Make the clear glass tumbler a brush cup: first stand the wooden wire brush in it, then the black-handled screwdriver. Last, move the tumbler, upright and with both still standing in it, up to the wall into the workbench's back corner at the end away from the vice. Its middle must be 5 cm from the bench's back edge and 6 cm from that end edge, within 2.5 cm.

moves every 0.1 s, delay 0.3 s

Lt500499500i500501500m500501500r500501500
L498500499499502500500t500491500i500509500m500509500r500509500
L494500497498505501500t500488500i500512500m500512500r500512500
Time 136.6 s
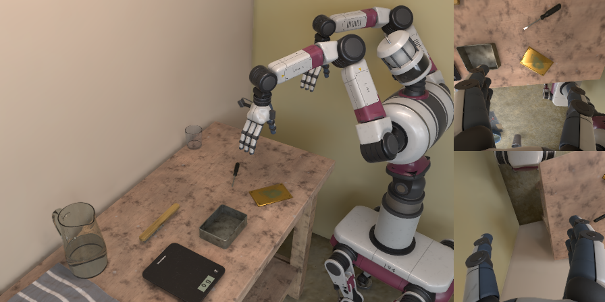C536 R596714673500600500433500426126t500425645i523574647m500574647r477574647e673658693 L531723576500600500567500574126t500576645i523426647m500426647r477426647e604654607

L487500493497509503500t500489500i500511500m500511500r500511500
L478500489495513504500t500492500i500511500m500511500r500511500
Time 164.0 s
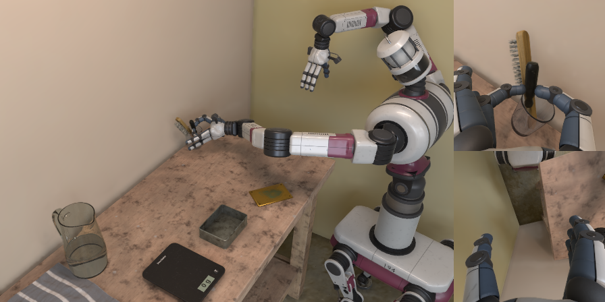C536 R596714673500600500433500426126t500425645i523574647m500574647r477574647e673658693 L465760653403511520516466593013t500518629i523406636m500487631r477406637e546724572

Lt500502500m500499500
Lt500503500m500497500r500499499
Lt500504500m500496500
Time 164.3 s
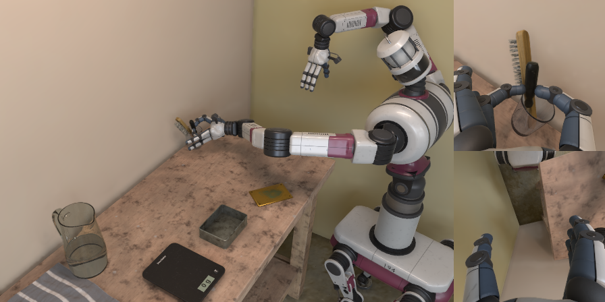C536 R596714673500600500433500426126t500425645i523574647m500574647r477574647e673658693 L465760653403511520516466593013t500518629i523406636m500487631r477407637e546724572

L501500500t500507501i500498498m500491500r500498499
L506500499t500509500i500495496m500488500r500494496
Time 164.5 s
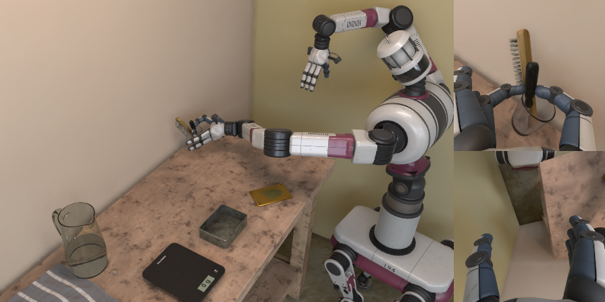C536 R596714673500600500433500426126t500425645i523574647m500574647r477574647e673658693 L465760653403511520516466593014t500519629i523406636m500487631r477407637e546724572

L513500497t500507500i500493495r500493495
L523500495499501499500r500495495
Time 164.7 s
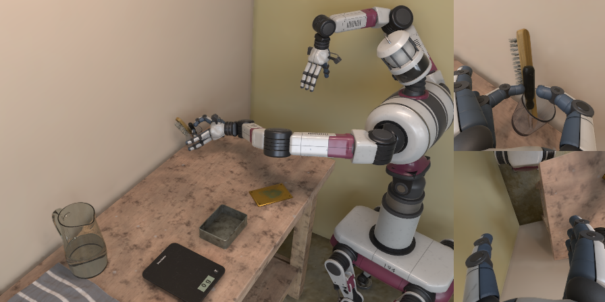C536 R596714673500600500433500426126t500425645i523574647m500574647r477574647e673658693 L465760653403511520516466593018t500520629i523406636m500485631r477406637e546724572

L530501494496502498500i500497497r500496497
L532503496492503497500i500499499
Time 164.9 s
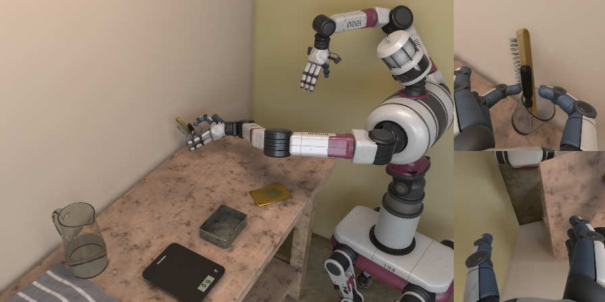C536 R596714673500600500433500426126t500425645i523574647m500574647r477574647e673658693 L466761653403511521516466593028t500525629i523404634m500478631r477404635e546724572

L529508499488504496500r500498498
L523513504486504495500
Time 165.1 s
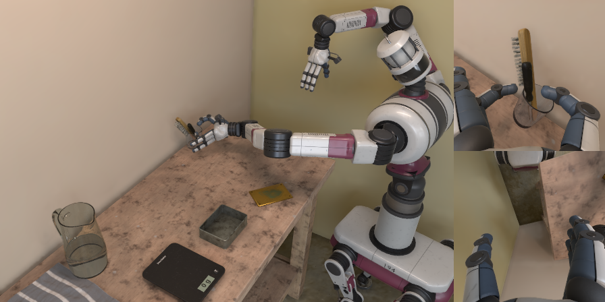C536 R596714673500600500433500426126t500425645i523574647m500574647r477574647e673658693 L470761652403512521516466593037t500528629i523399630m500473631r477401632e546723569

L517517507486505494500
L511519510486505494500
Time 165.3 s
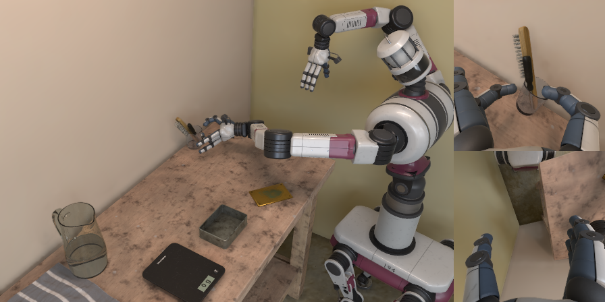C536 R596714673500600500433500426126t500425645i523574647m500574647r477574647e673658693 L477761651404515522517471594038t500529628i523399630m500473631r477398630e546721566

L505518511486505495500
L502514509488504496500
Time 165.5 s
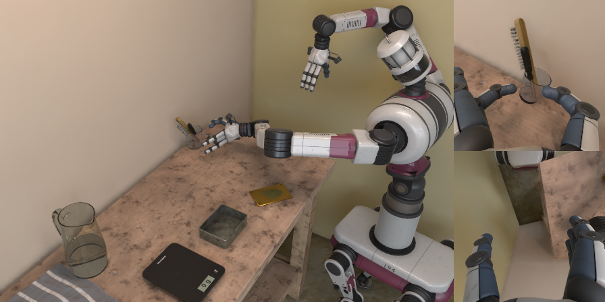C536 R596714673500600500433500426126t500425645i523574647m500574647r477574647e673658693 L482764652405520523519480596039t500529629i523398629m500473631r477398630e546720566

L501508506492503496500
L501504503
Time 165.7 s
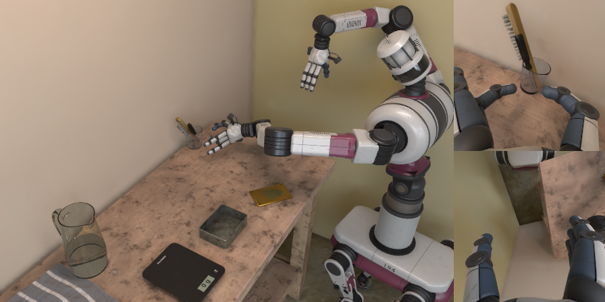C536 R596714673500600500433500426126t500425645i523574647m500574647r477574647e673658693 L485768654407527525522488597039t500529629i523398629m500473631r477398629e546719567

L500501500498500499500
hold
